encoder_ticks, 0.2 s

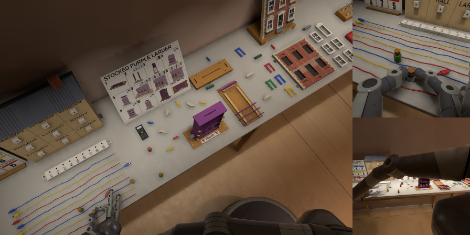R joints -37 91 38 46 71 -64 39, 748 575 41, 88 7 -46, 10 -99 5, 12, tips 0 -19 176, 30 117 163, 0 16 178, -30 118 163. Torso joints 842. Base. Camera 464 342 1300, 28 -26 -92, -68 -74 0
1631,3078,2481,2568,2850,1317,2494,12,0,-19,176,30,117,163,0,16,178,-30,118,163,842,0,0,2048

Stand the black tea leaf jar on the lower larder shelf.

1636,3064,2483,2585,2855,1310,2494,0,0,-15,175,30,111,167,0,12,176,-30,116,165,842,0,0,2048
